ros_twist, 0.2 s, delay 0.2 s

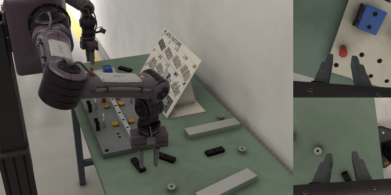R 298 -411 167, 0 0 -100, -99 17 0, 34. L 310 535 100, 0 0 -100, 27 -96 0, 32. Base. Camera -20 -1312 963, 28 82 -50, 95 -33 0

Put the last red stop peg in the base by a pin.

right_twist: {linear: {x: 0.000, y: 0.000, z: 0.000}, angular: {x: 0.00, y: 0.00, z: 0.00}}
right_gripper: {position: 0.034}
left_twist: {linear: {x: 0.006, y: -0.007, z: -0.068}, angular: {x: 0.00, y: 0.00, z: -0.05}}
left_gripper: {position: 0.032}
cmd_vel: {linear: {x: 0.000, y: 0.000}, angular: {z: 0.00}}
